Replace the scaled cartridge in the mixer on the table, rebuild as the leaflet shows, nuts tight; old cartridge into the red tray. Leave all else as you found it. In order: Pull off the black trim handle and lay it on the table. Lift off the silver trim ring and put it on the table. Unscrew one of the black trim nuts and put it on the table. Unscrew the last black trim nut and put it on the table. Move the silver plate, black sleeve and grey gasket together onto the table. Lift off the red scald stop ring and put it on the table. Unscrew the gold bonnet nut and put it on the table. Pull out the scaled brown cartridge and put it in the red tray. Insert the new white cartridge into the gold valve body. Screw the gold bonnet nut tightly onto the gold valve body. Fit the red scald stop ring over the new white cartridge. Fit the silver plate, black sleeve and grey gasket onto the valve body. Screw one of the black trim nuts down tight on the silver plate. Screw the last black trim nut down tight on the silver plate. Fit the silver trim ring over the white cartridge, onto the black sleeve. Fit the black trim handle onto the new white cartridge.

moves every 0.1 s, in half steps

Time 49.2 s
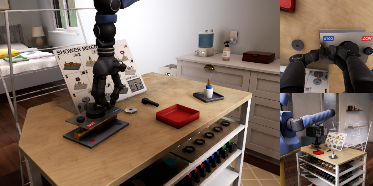C519 R469584461498600497445497417012t500480675i515515677m485514677e550456517

R496502500500402500500
R496502500500398500500
R496502500502398500500e505440482
R494502500502398500500
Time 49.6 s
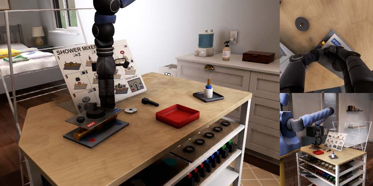C519 R468583461500600497516497401012t500480675i515515678m485514677e549450513

R494502500502396498500e503434474
R494502500500396498500
R494502500500394500500e503434470
R494502500500394500500
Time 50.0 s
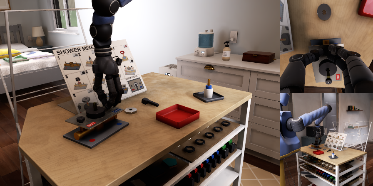C519 R468583461502600498580497441012t500480675i515515678m485514677e546441506

R496502500502392500500
R494502500502392500500e505430460
R494504498500394500500
R496502498500392500500e507428456
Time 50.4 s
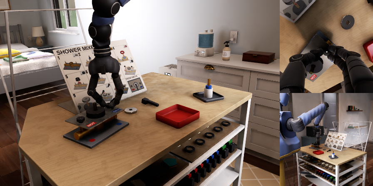C519 R468584461503600500599497515012t500480675i515515678m485514677e543433496

R496502498500390502500
R496502498500388502500
R496502498500392500500e508432448
R496504498500396500500
